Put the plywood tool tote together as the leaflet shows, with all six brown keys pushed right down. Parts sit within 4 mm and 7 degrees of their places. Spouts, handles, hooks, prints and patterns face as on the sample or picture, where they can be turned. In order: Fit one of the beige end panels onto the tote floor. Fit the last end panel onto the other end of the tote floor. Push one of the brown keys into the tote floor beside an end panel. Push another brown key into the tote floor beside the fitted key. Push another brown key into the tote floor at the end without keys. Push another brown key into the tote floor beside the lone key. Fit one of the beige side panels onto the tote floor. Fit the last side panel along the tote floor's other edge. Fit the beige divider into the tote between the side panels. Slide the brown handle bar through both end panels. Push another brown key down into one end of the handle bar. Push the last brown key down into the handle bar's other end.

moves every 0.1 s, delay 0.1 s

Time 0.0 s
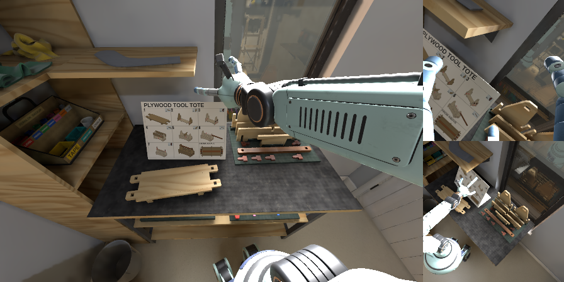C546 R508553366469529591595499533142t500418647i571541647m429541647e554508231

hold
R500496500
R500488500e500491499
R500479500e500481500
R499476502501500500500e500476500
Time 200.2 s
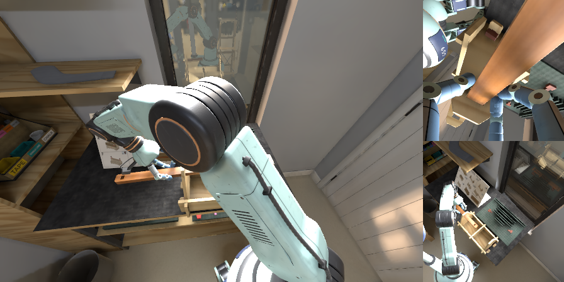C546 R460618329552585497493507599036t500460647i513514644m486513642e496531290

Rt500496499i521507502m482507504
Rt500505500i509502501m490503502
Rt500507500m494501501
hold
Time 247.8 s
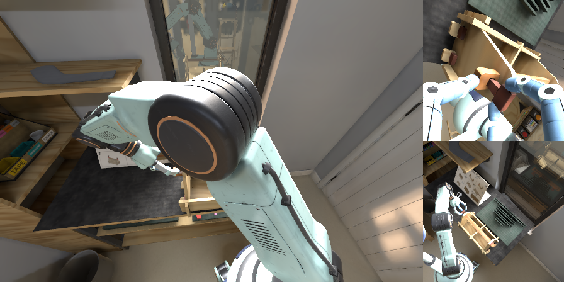C546 R465610327560579512580440499040t500469647i522514645m477514645e499526284

R497493500i499502500m502501500
R494488499i500502500m501501500
R493487499i501501501m501501500
R494488499i501501501m500501500
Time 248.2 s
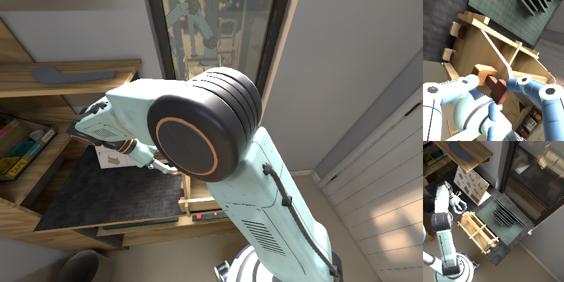C546 R464606327560579512580440499042t500469647i522516645m477515645e499526283

R496493500i503500501m498500501
Ri503499501m497500501
Ri503499501m497500501
hold
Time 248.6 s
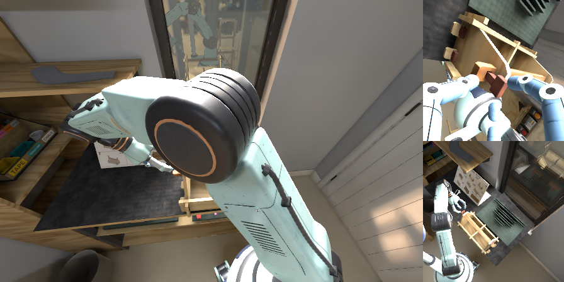C546 R463604327560579512580440499045t500469647i526515647m474515646e499526283

R500500500t500505500i496497500m504497500
R502498500498500501500m504497500
R504495500496499502500t500505500i495497500m504497500
R505493501495499503500t500505500i496497500m504497500
R505494501495499503500t500505500i496497500m504498500
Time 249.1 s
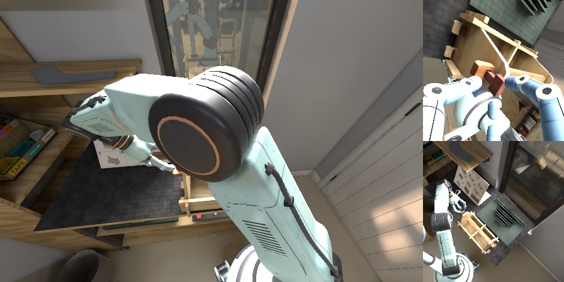C546 R464603327558581509581441502034t500474647i521512647m478513647e501525283

R504495501495499503500t500505500i495497500m504498500
R504496500495499502500t500505500i495498500m504498500
R504498500t500505500i495498500m504498500
R504500500t500505500i495497500m504497500
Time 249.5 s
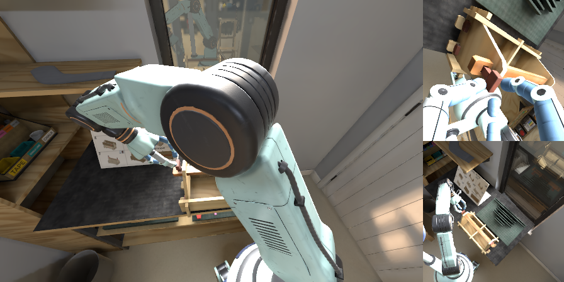C546 R465601327555583504583445507022t500481647i516509647m483510647e503523284

R504501500t500505500i495497500m504497500
R504501500t500505500i495497500m504497500
R502501501t500505500i495497500m505498500
Rt500505500i495497500m505498500
